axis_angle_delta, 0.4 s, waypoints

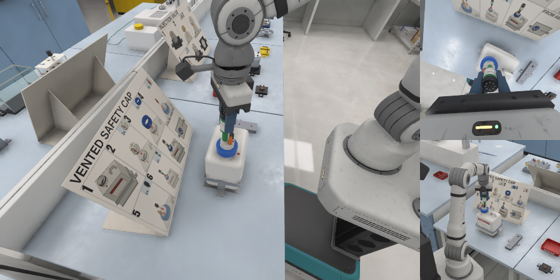R 463 258 261, 0 0 -100, 69 -72 0, 28. Base. Camera 344 571 582, 30 -58 -76, -89 -46 0

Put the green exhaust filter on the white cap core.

position: -0.1 0.1 0.2; rotation: 0.08 0.27 0.96 1.6; gripper: 3.8
base: 0.0 0.0 0.0
